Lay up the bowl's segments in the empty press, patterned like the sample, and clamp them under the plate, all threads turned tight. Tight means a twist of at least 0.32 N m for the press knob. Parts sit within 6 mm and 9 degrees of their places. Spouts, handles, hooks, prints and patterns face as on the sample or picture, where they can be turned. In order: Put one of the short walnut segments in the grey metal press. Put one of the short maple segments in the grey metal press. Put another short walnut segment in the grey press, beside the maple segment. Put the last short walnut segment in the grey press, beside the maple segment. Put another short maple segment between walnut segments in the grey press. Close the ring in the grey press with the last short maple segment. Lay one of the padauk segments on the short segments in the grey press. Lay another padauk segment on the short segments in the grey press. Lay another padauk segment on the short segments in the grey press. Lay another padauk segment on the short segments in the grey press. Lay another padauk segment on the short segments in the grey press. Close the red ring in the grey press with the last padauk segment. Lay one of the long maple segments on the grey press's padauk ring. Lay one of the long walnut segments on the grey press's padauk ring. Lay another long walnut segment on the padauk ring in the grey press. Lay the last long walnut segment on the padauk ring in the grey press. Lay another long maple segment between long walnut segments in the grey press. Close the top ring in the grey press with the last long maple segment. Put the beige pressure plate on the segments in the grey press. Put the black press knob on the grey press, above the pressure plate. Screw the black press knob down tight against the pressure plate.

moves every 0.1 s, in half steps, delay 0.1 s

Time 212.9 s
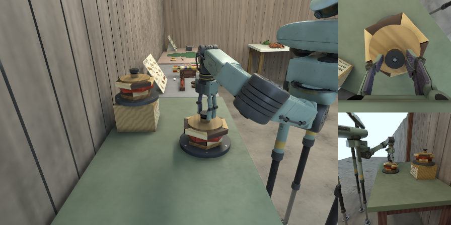C524 R533592452500600500574500432057e549543363

R500500500500394498500e502494502
R500500500500392500500e502498500
R500500500500390500500e496508500
R500500500500392500500e500502500
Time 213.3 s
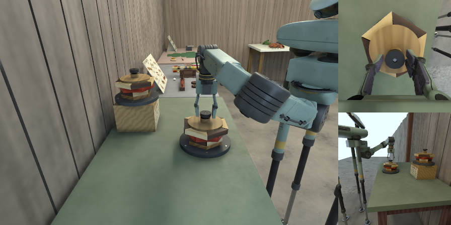C524 R533592452500600500600500506057e548544363

R500500500500392500500e500500500
R502498500500392500500e500498500
R500500500500394500500e500498500
R500500500500390500500e498504500
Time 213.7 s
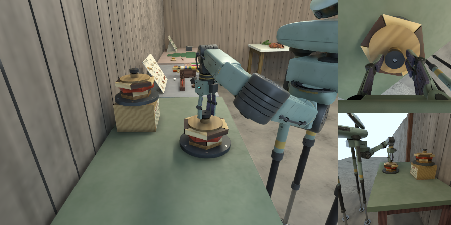C524 R533592452500600500565500576057e549543363

R500500500500390500500e498504500
R500500500500394500500e502496500
R500500500500390500500e500500500
R500500500500390500500e504494500
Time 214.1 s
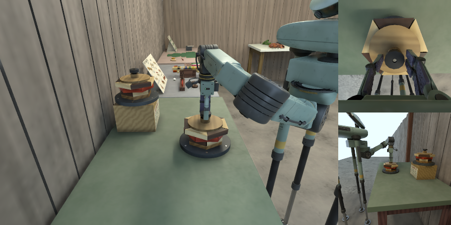C524 R533592452500600500489500599057e549543363

R500500500500392500500e502496500
R500500500500390500500e496508498
R500500500502392500500e502498498
R500500500502392498500e518472498
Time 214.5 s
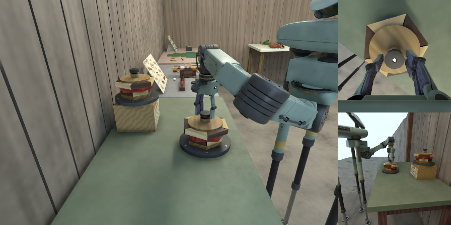C524 R533592452500600500420500560057e549543363

R500500500500416498500e514476500
R500500500500462500500
R500500500500490500500
hold
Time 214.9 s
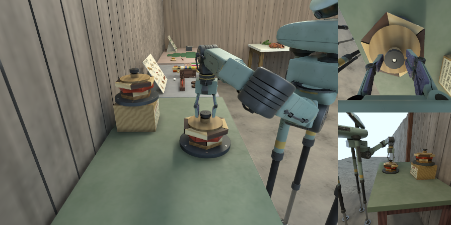C524 R533592452500600500403500525057e551540363

hold
R500500500500502500478
hold
hold
